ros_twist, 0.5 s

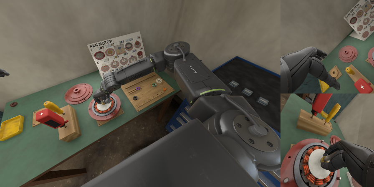R 485 31 80, 0 0 -100, 56 83 0, 16, tips 13 25 105, 20 53 105, 6 54 105, -9 36 47, -18 35 42. L 502 271 347, 0 0 -100, -100 0 0, 81, tips 13 10 103, 18 -89 104, 3 -90 105, -11 -90 102, -24 -88 86. Base. Camera 120 -33 563, 53 -27 -80, -46 -89 0

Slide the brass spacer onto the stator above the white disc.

right_twist: {linear: {x: 0.000, y: 0.000, z: -0.008}, angular: {x: 0.00, y: 0.00, z: 0.00}}
right_gripper: {position: 0.001}
right_thumb: {thumb_x: -0.002, thumb_y: -0.006, thumb_z: 0.002}
right_index: {index_x: 0.000, index_y: 0.002, index_z: 0.000}
right_middle: {middle_x: 0.001, middle_y: 0.004, middle_z: 0.002}
right_ring: {ring_x: 0.000, ring_y: 0.000, ring_z: 0.000}
right_little: {little_x: 0.000, little_y: 0.000, little_z: 0.000}
left_twist: {linear: {x: 0.000, y: 0.000, z: 0.000}, angular: {x: 0.00, y: 0.00, z: 0.00}}
left_gripper: {position: 0.081}
left_thumb: {thumb_x: 0.000, thumb_y: 0.000, thumb_z: 0.000}
left_index: {index_x: 0.000, index_y: 0.000, index_z: 0.000}
left_middle: {middle_x: 0.000, middle_y: 0.000, middle_z: 0.000}
left_ring: {ring_x: 0.000, ring_y: 0.000, ring_z: 0.000}
left_little: {little_x: 0.000, little_y: 0.000, little_z: 0.000}
cmd_vel: {linear: {x: 0.000, y: 0.000}, angular: {z: 0.000}}
